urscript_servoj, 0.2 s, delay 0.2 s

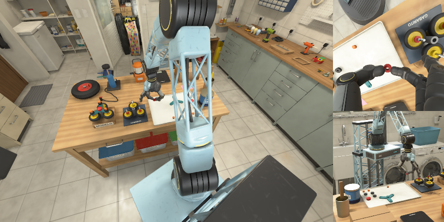R joints 25 27 12 113 -9 41 -48, 634 -155 1028, -1 0 -100, 76 65 -1, 13, tips 0 -21 158, 30 95 176, 0 15 160, -30 95 176. Torso joints 563. Camera 4 159 1711, 54 -37 -76, -56 -83 0
servoj([0.4341, 0.4792, 0.2125, 1.9674, -0.1537, 0.7167, -0.8294])
rq_move(234)
set_thumb([0.000, -0.021, 0.158])
set_index([0.030, 0.095, 0.176])
set_middle([0.000, 0.015, 0.160])
set_ring([-0.030, 0.095, 0.176])
set_torso([0.563])

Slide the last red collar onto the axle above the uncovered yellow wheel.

servoj([0.2932, 0.5568, 0.2158, 1.8379, -0.1626, 0.7661, -0.6937])
rq_move(255)
set_thumb([0.000, -0.016, 0.155])
set_middle([0.000, 0.007, 0.157])
